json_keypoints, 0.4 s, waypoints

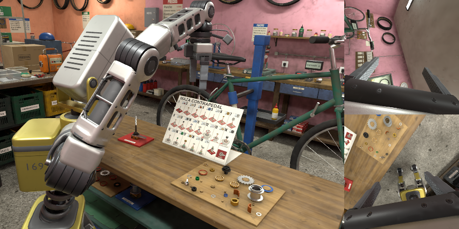R 403 26 497, 0 0 -100, 0 -100 0, 110. L 463 443 654, 88 -6 46, -47 -8 88, 110. Base. Camera 167 -807 661, 18 94 -31, 98 -18 3
{"right": {"points": [402.8, 25.5, 617.2, 402.9, 90.6, 497.3, 402.9, -39.4, 497.2]}, "left": {"points": [357.1, 450.7, 598.3, 433.1, 437.9, 711.0, 493.6, 448.0, 596.4]}, "base": [0.0, 0.0, 0.000]}

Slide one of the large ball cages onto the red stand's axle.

{"right": {"points": [402.6, 25.7, 617.3, 402.7, 90.8, 497.3, 402.7, -39.2, 497.2]}, "left": {"points": [365.9, 466.7, 571.2, 409.2, 403.8, 684.3, 498.0, 448.6, 600.6]}}
